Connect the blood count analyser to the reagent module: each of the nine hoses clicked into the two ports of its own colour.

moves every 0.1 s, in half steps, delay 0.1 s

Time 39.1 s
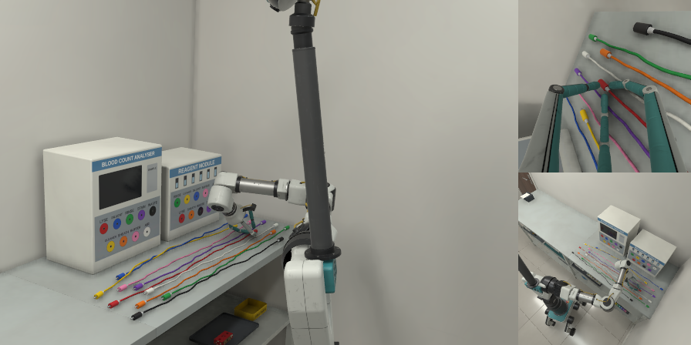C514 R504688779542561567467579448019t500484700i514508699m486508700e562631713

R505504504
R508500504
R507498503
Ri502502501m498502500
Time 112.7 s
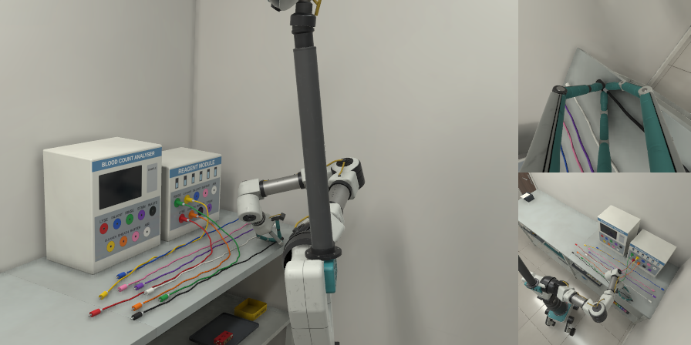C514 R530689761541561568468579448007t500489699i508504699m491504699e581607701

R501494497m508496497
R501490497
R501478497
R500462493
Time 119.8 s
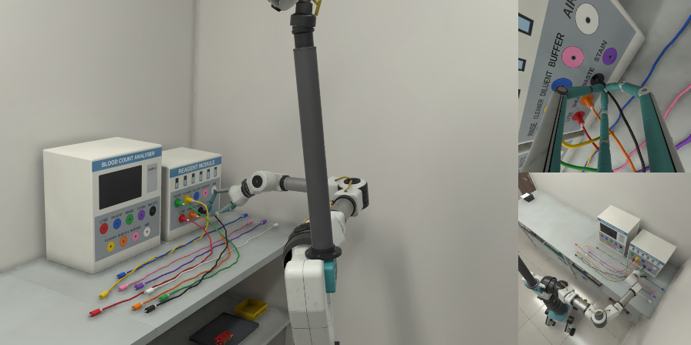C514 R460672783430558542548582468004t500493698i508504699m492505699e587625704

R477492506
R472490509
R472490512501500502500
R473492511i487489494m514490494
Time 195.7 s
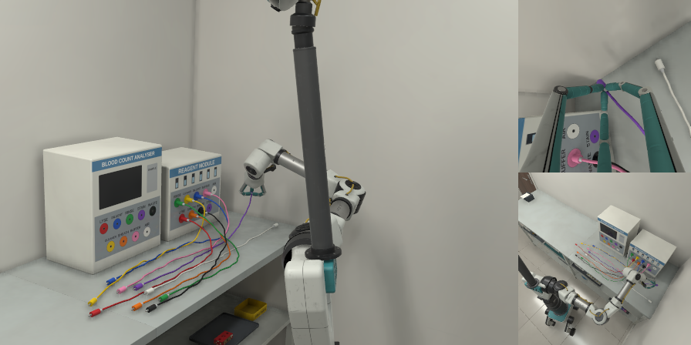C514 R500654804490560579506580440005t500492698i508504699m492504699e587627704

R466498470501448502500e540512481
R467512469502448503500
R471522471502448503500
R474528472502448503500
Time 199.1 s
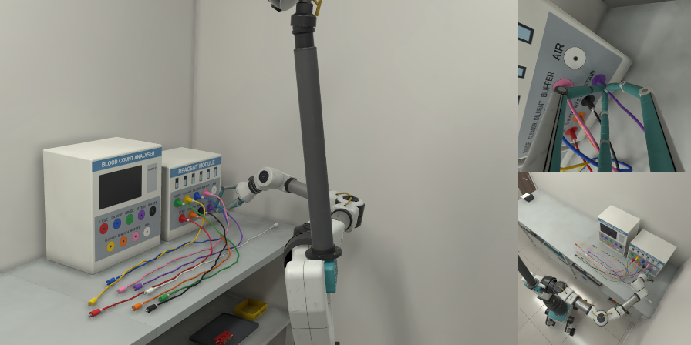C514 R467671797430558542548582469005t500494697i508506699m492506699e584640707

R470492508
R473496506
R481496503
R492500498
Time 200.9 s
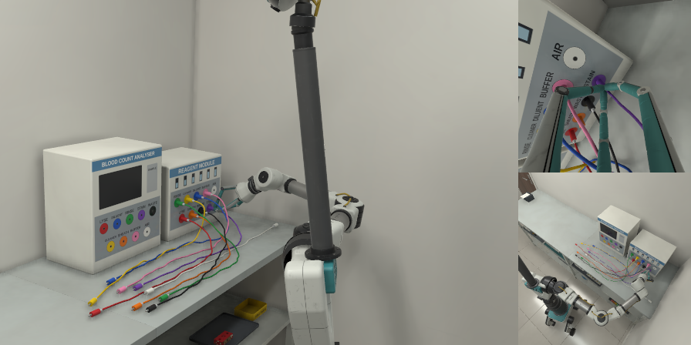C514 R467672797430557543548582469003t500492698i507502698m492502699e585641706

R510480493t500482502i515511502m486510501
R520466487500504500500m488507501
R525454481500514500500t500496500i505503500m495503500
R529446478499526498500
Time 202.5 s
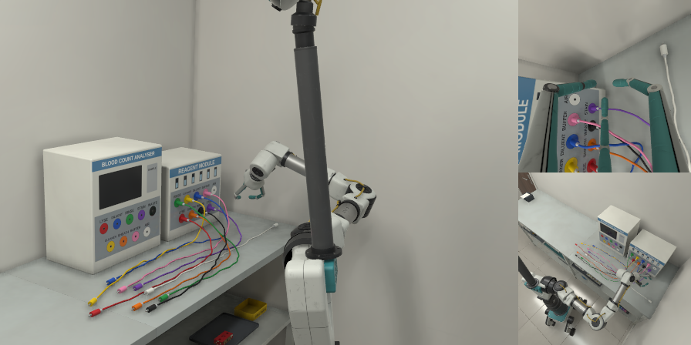C514 R496655792481560578512580442038t500475700i522513699m478513699e592629702

R554544498498552497500
R551548497499552498500
R548552499499552498500
R547554502499554498500
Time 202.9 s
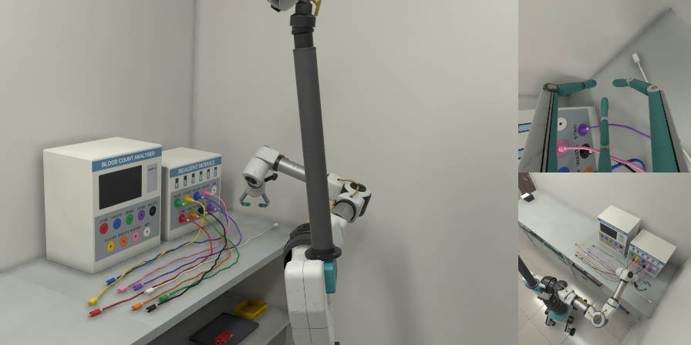C514 R506662792505561579495580440038t500475700i522513699m478513699e588629704

R547554505499552498500
R546556508498552497500
R543556510499552498500
R541556514499546498500
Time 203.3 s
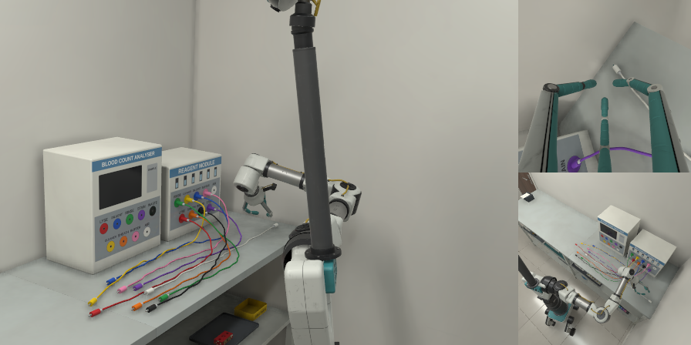C514 R515672793528561574478579443038t500475700i522513699m478513699e581629707

R536554517499532498500
R530546516499518498500
R522530512
R512516507
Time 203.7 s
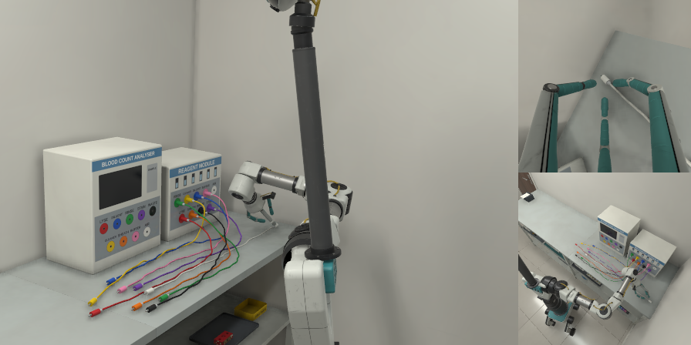C514 R522681795541561567469579447038t500475700i522513699m478513699e575631710

hold
hold
hold
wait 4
R513510516501500502500t500506500i495497500m505497500
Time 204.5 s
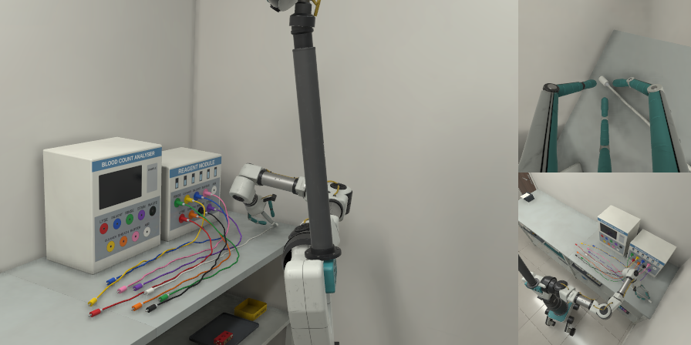C514 R522683796541561567469579447038t500475700i522513699m478513699e575631710

R521522532t500510500i491495500m509495500
R522528533501502502500t500504499i494497499m505497499
R517526522t500501500i499500500m501499500
R508520509i500501500m499500500
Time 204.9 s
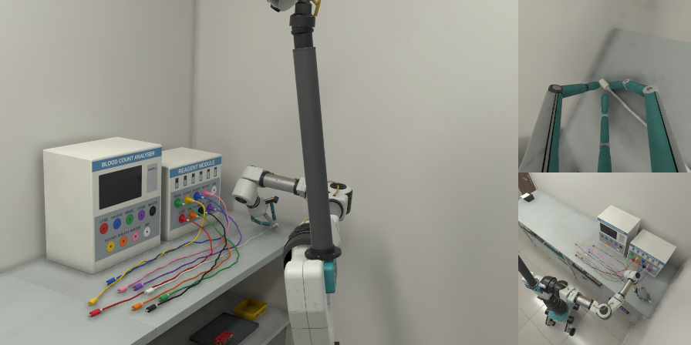C514 R525687801542561567468579448023t500482699i515509699m485509699e575631710

R504514502t500505499i495497499m506497499e497514502
R504508502t500502500i499499500m501499500e497514502
R505504504t500502500i498499500m502499500e495512503
R506500506t500505499i494496498m506496498e494502502
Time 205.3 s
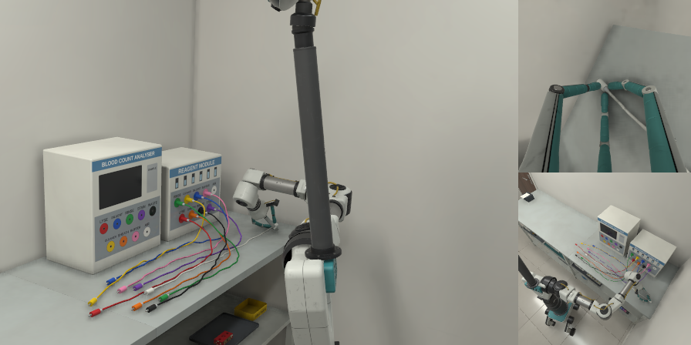C514 R526689802541561567468579448017t500484699i513507699m487507699e575633710

Rt500510497i488494496m512494496
Rt500499501i502501501m498502501
R502496496t500495501i505503502m495504502
R501496494t500495502i505504503m494504503
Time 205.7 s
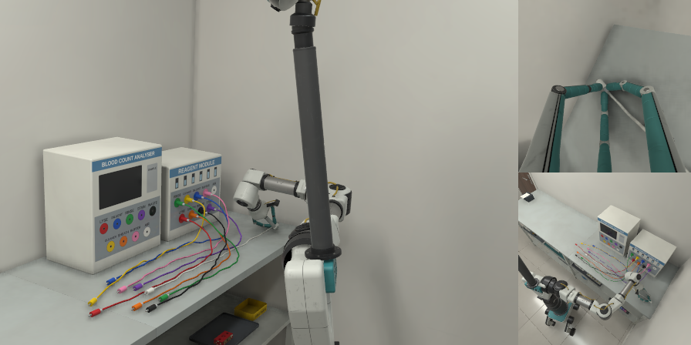C514 R526689802541561567468579448013t500486699i511506699m489506698e575632710

Rt500498501m496503502
Ri503503501
Rt500501500m497503501
Ri503504501m497504501
Ri502504501
R501500497t500506499i496499500m504499500
R499504498m505499500
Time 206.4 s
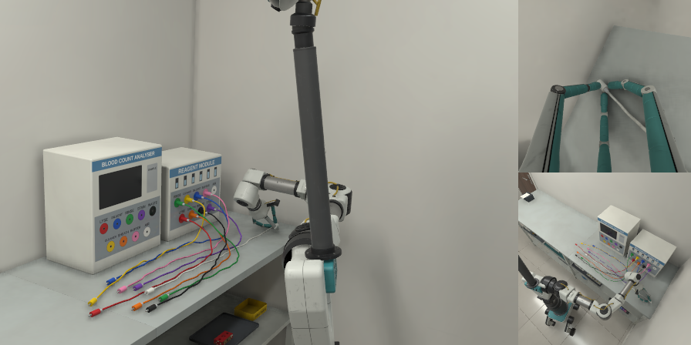C514 R526689802542561567468579448016t500485700i513506699m487506700e575632710

Rt500506500i495498500m505498500
Rt500499500i496499500m505498500
R502502499t500502500i499501500m502500500
Rt500507497i494498497m506498497
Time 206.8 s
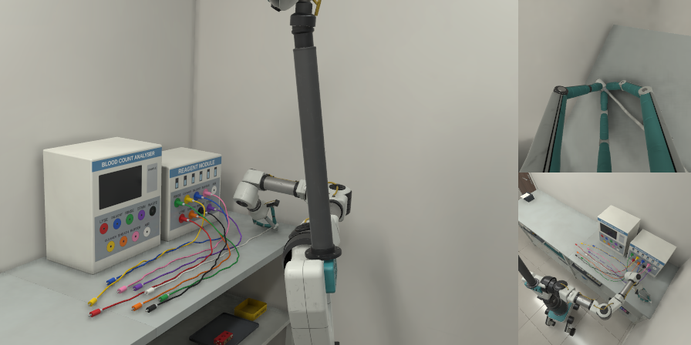C514 R526689802541561567468579448008t500488700i509504699m491504700e575632710

Rt500510496i491497496m509497496
Rt500509497i492497497
Rt500508498i492497497m509496497
R501498497
R502496499
R502492499
R502480496
R500464493
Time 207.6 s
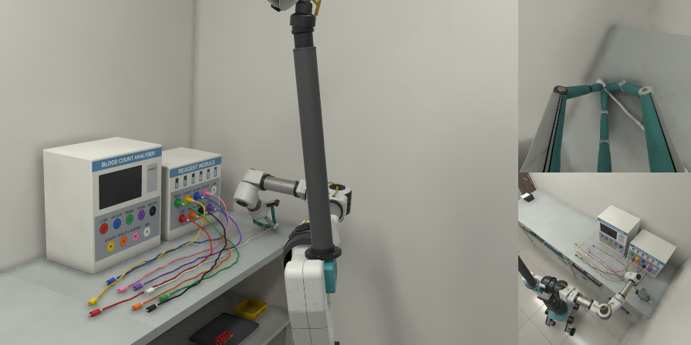C514 R526689802542561567468579448006t500491699i508504699m492504699e575632710

R497452488t500508497i490495496m511494495
R496448486t500509497i488494496m512493495
R496458486t500509496i487493495m514492494
R498472489t500509496
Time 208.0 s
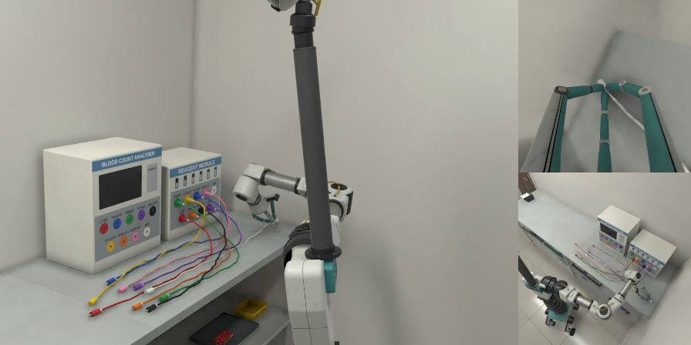C514 R525682801541561567468579448005t500492699i508505699m492504699e575632709

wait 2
R501496497
hold
R499494496
R489480491
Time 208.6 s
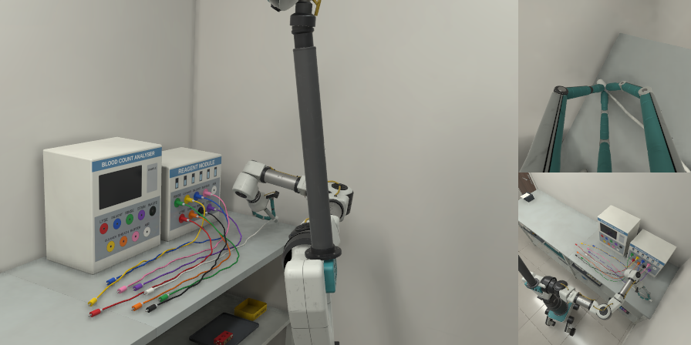C514 R525680800541561567468579448004t500493698i508505699m492504699e575631709

R471462486
R441436491
R419420501500498500500
R421424507501488502500
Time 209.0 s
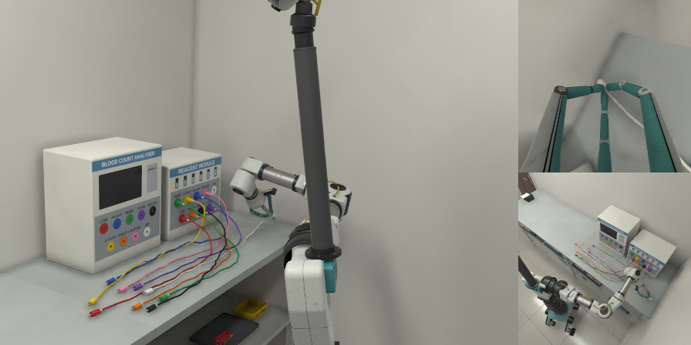C514 R519674799541561567468579448004t500493698i508505699m492504699e569633711

R438438505503474501500
R462454501503460501500
R477462498503452501500e553492486
R482470498503448501500e564488481
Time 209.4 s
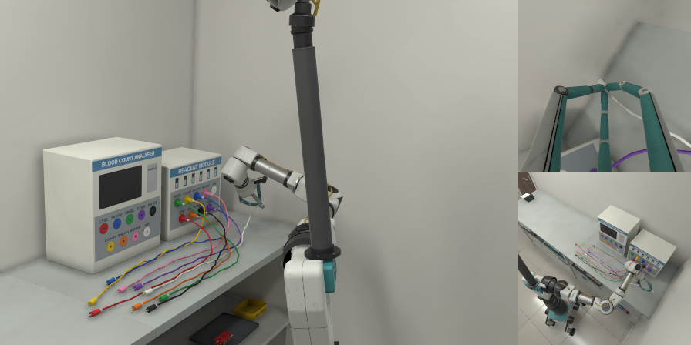C514 R509665801531561573475579444004t500493698i508505699m492504699e569633711

R483474497503448501500
R483474497503448501500
R483472497503448501500
R485472496503448501500
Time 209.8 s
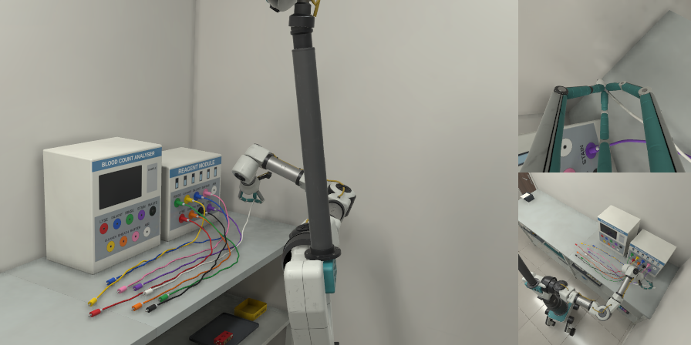C514 R504661801509560579492580440004t500493698i508505699m492504699e580631707

R485472496503446501500
R485472496501446502500
R483472497501448502500e548510478
R482472495501448502500
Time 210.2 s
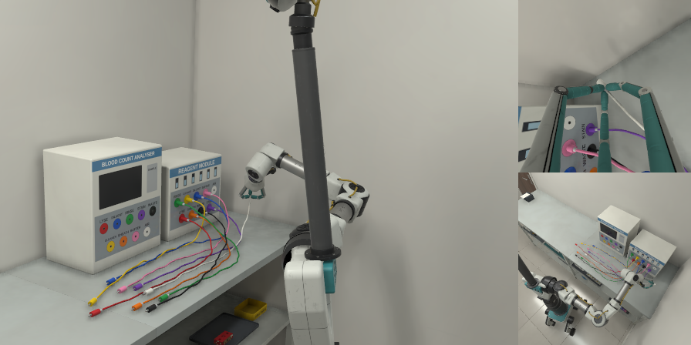C514 R499657801485559579510580441004t500493698i508505699m492504699e590629703

R481476493503448501500
R483478492502448499500
R482480491502446499500
R480480492503446501500
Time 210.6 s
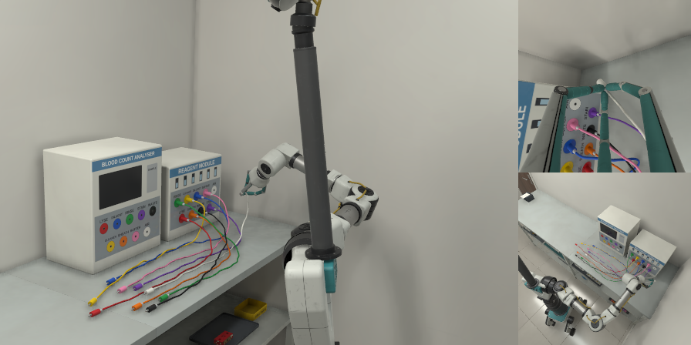C514 R495653800464559572526581447004t500493698i508505699m492504699e595631700

R479484490503446501500
R476488490504448502500e494538506
R474492491503448501500e485542510
R473498492501448502500e472542519
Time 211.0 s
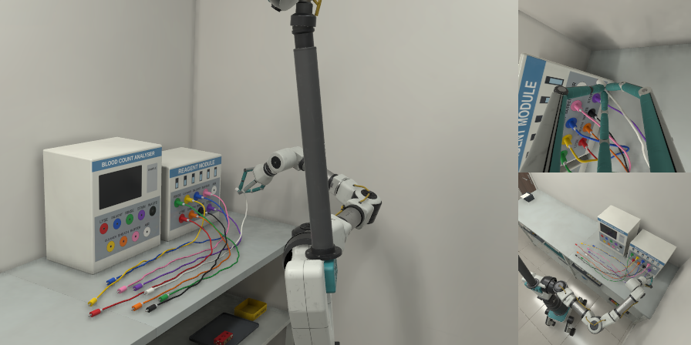C514 R490652798446559561539581456004t500493698i508505699m492504699e596634700

R471504496503450501500e464540522
R460508501501462502500
R451512506
R454510507
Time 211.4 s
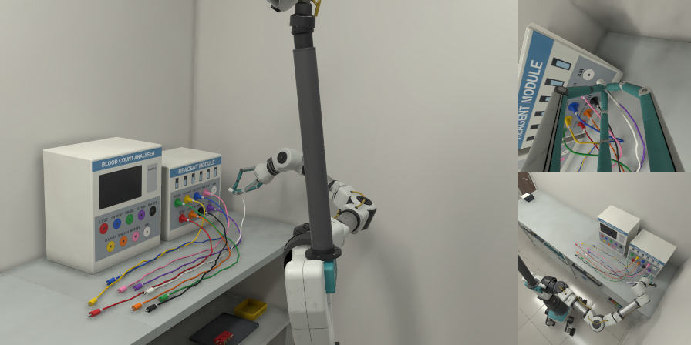C514 R483653797431558543549582470004t500493698i508505699m492504699e590640703

R469504504
R487500502
hold
hold
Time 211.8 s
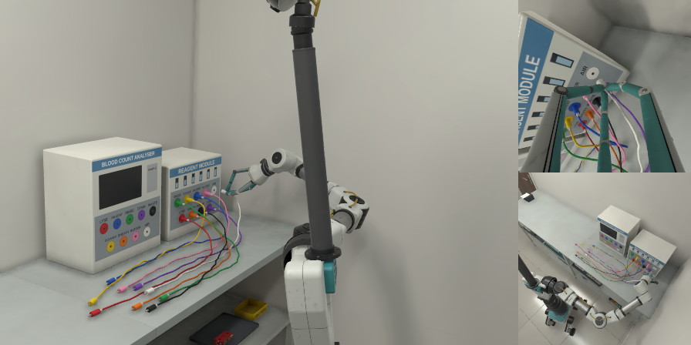C514 R478654798430558542550582471004t500493698i508505699m492504699e587640705

hold
hold
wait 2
R491494504501498497500
R479494512499498496500
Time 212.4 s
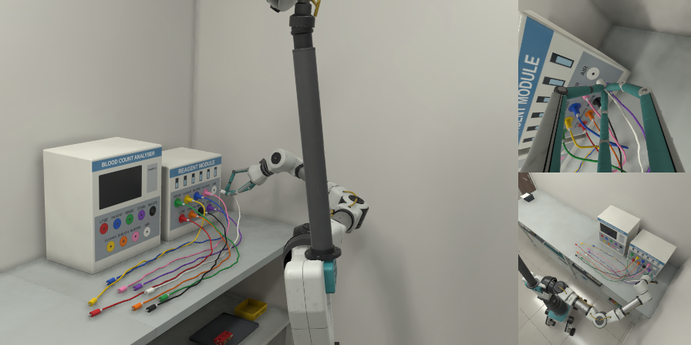C514 R478654799430558542550582471004t500493698i508505699m492504699e587640705

R471496514
R471498514
R481496511
R487494506
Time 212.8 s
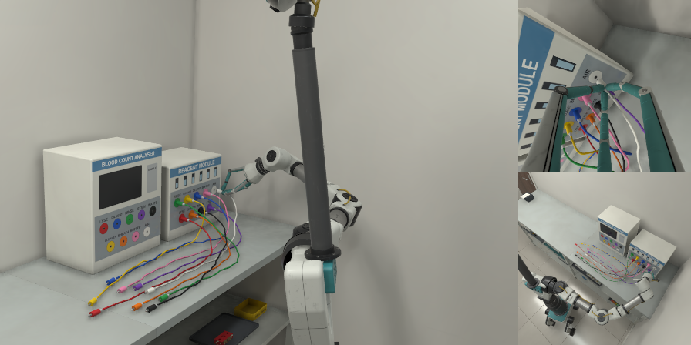C514 R473654801431559541552580471004t500493698i508505699m492504699e581639708

R492494503
R491494501
R487494502
R481494503
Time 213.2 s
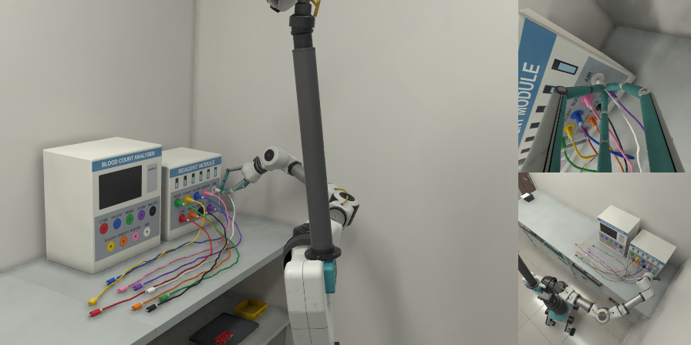C514 R472654802431559541552580471004t500493698i508505699m492504699e580639708

R476492507
R470492508
R468494509
R468496509t500505499
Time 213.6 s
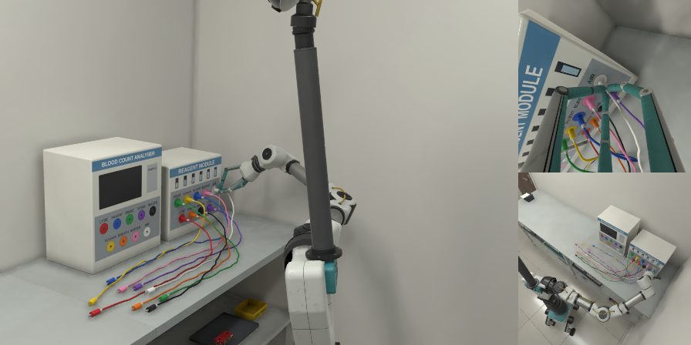C514 R470653803431560541552580471004t500497696i508509699m492508699e576638710

hold
hold
R487506502
R497508499i487486495
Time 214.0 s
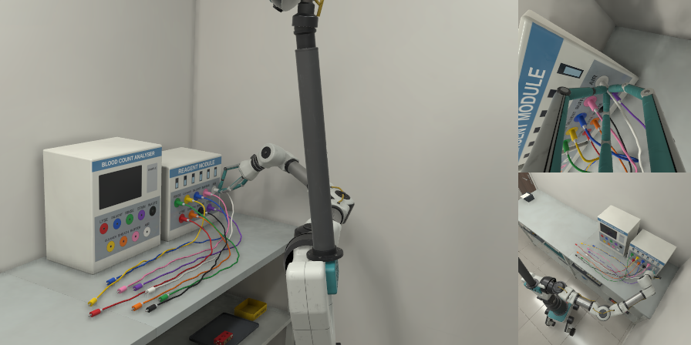C514 R470653803432560541552580470005t500499696i508511699m492510699e574638710

R505510497
R508508494
hold
R502500496
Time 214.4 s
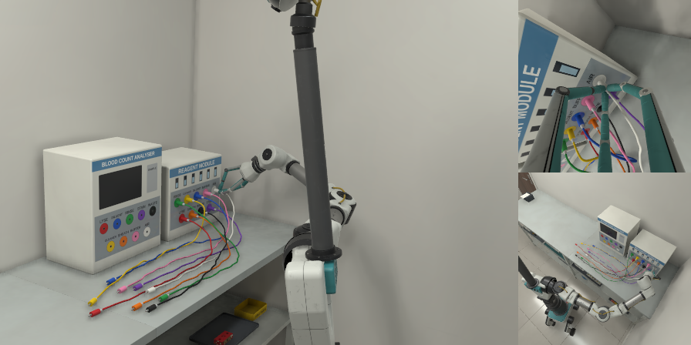C514 R470654803431560541552580471004t500496697i508507699m491506699e577638709

hold
hold
hold
R498494497
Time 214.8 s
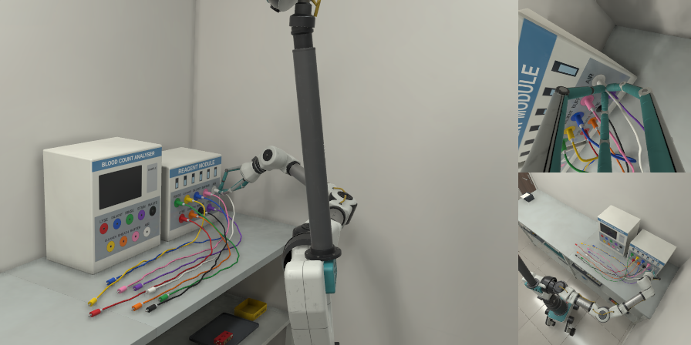C514 R471654803431559541552580471003t500495697i508506699m491505699e578638709

R493494497
R486492500
R476492504
R468490507
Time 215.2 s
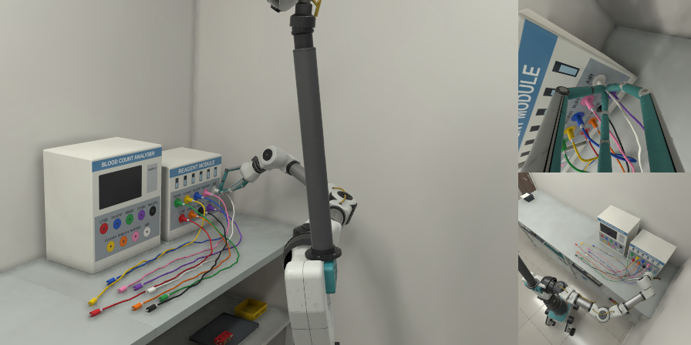C514 R470654803431560541552580471004t500496697i508507699m491507699e577638709

R462492508
R464496507
hold
hold
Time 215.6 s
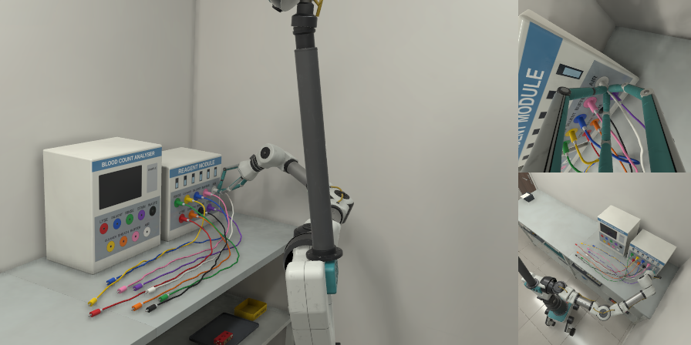C514 R469653804432560541553580470005t500500696i508511699m492510699e574638710

hold
R482500502
R490502499
R498504497
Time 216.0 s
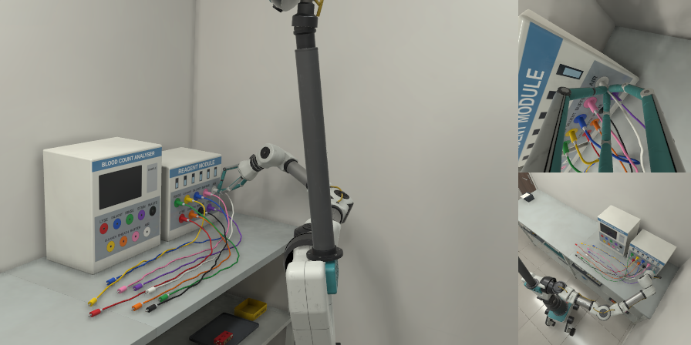C514 R469653804432560541552580470005t500499696i508511699m492510699e574638710

R504504495
R507504493
R509502492e511512495
R509500492
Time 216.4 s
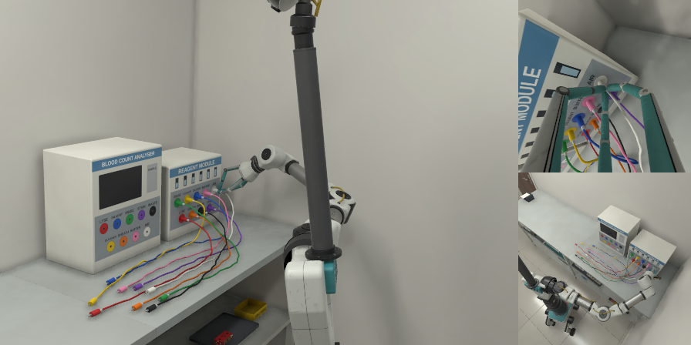C514 R470654803431560541552580471003t500496697i508506699m491505699e577638709

hold
Rt500502500i492496497m509496497
hold
hold
